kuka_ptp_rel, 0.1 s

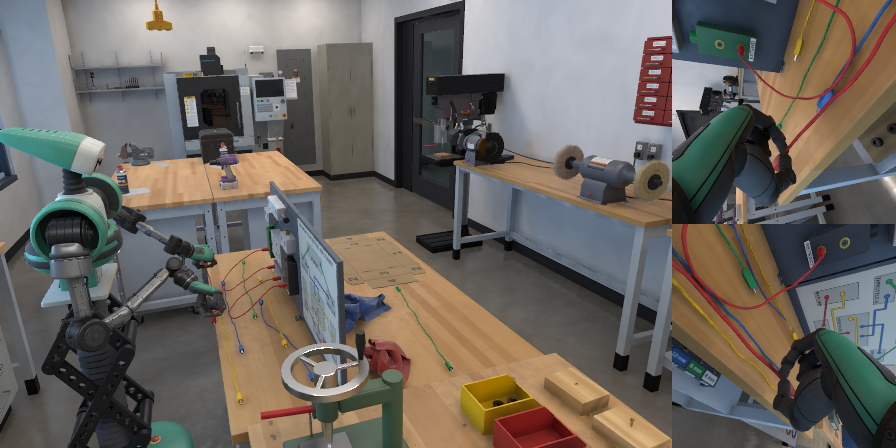R joints -2 17 -33 124 -36 -93 21, 382 -191 70, 3 -54 -84, 100 -4 7, 0, tips 16 36 106, 21 50 109, 7 45 65, -10 42 58, -22 41 53. L joints 23 56 -59 128 -7 -97 49, 379 280 70, 5 62 -78, -100 -1 -7, 0, tips 18 -36 106, 20 -51 108, 6 -45 65, -10 -42 58, -21 -41 52. Torso joints 382. Base. Camera 374 -1691 854, 27 91 -31, 96 -29 -4

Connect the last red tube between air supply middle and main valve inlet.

R: PTP_REL {A1 2.09, A2 -0.64, A3 -0.10, A4 1.89, A5 1.11, A6 -1.86, A7 -3.15}
R: SET_thumb({thumb_x 0.1, thumb_y 1.0, thumb_z 0.0})
R: SET_ring({ring_x 0.5, ring_y 1.4, ring_z -1.7})
L: PTP_REL {A1 2.43, A2 -1.24, A3 0.68, A4 1.43, A5 1.77, A6 -3.07, A7 -1.91}
L: SET_thumb({thumb_x 0.1, thumb_y -1.1, thumb_z -1.0})
L: SET_index({index_x -0.5, index_y 1.0, index_z -1.0})
L: SET_middle({middle_x 0.0, middle_y 0.0, middle_z -1.2})
